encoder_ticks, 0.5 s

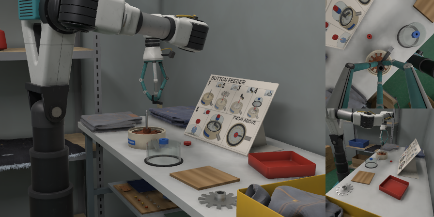R joints 79 7 -78 78 -105 100 70, 502 111 198, 2 -6 -100, -100 1 -2, 15, tips 0 -12 198, 13 8 199, -12 7 199. Torso joints 434. Base. Camera -539 -1318 467, 59 79 -17, 80 -60 0
2948,2124,1156,2936,848,3188,2842,15,0,-12,198,13,8,199,-12,7,199,434,0,0,2048

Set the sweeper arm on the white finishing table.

2986,2259,1094,2994,815,3188,2528,0,0,2,193,-8,-5,190,8,-2,191,433,0,0,2048
